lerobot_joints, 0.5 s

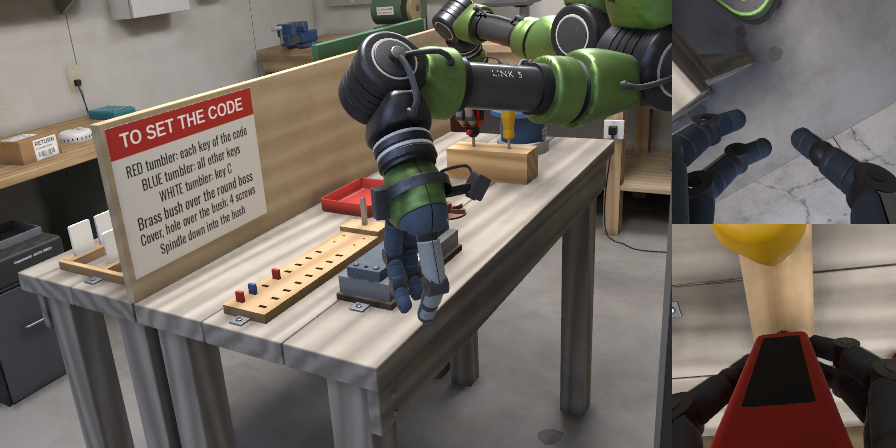R joints 45 -10 109 -36 -83 -115, 279 -511 138, 0 0 -100, 36 93 0, 35, tips 0 -26 144, 12 26 146, -12 26 146. L joints 32 -14 115 -40 -97 -100, 290 436 151, 0 0 -100, -49 87 0, 24, tips 0 14 145, 12 -38 146, -12 -16 146. Torso joints 776. Base. Camera 197 1098 490, 24 -91 -34, -97 -22 -10
{"right_j1.pos": 45.1, "right_j2.pos": -9.9, "right_j3.pos": 109.5, "right_j4.pos": -36.2, "right_j5.pos": -82.5, "right_j6.pos": -114.8, "right_grip.pos": 28, "right_thumb_x.pos": 0.0, "right_thumb_y.pos": -26.1, "right_thumb_z.pos": 144.1, "right_index_x.pos": 11.5, "right_index_y.pos": 25.6, "right_index_z.pos": 145.6, "right_middle_x.pos": -11.5, "right_middle_y.pos": 25.8, "right_middle_z.pos": 145.9, "left_j1.pos": 32.2, "left_j2.pos": -14.1, "left_j3.pos": 115.4, "left_j4.pos": -40.3, "left_j5.pos": -96.7, "left_j6.pos": -99.7, "left_grip.pos": 19, "left_thumb_x.pos": 0.0, "left_thumb_y.pos": 14.4, "left_thumb_z.pos": 145.4, "left_index_x.pos": 11.5, "left_index_y.pos": -37.6, "left_index_z.pos": 146.4, "left_middle_x.pos": -11.5, "left_middle_y.pos": -16.5, "left_middle_z.pos": 146.1, "t1.pos": 775.8, "forward.pos": 0.0, "left.pos": 0.0, "turn_left.pos": 0.0}

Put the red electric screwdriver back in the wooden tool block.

{"right_j1.pos": 45.0, "right_j2.pos": -9.8, "right_j3.pos": 110.8, "right_j4.pos": -36.1, "right_j5.pos": -83.7, "right_j6.pos": -115.7, "right_grip.pos": 35, "right_thumb_x.pos": 0.0, "right_thumb_y.pos": -32.0, "right_thumb_z.pos": 144.7, "right_index_x.pos": 11.5, "right_index_y.pos": 30.8, "right_index_z.pos": 146.2, "right_middle_x.pos": -11.5, "right_middle_y.pos": 31.9, "right_middle_z.pos": 146.4, "left_j1.pos": 32.2, "left_j2.pos": -14.1, "left_j3.pos": 115.4, "left_j4.pos": -40.3, "left_j5.pos": -96.7, "left_j6.pos": -99.7, "left_grip.pos": 20, "left_thumb_x.pos": 0.0, "left_thumb_y.pos": 14.5, "left_thumb_z.pos": 144.8, "left_index_x.pos": 11.5, "left_index_y.pos": -37.5, "left_index_z.pos": 146.6, "left_middle_x.pos": -11.5, "left_middle_y.pos": -17.3, "left_middle_z.pos": 146.2, "t1.pos": 775.9, "forward.pos": 0.0, "left.pos": 0.0, "turn_left.pos": 0.0}
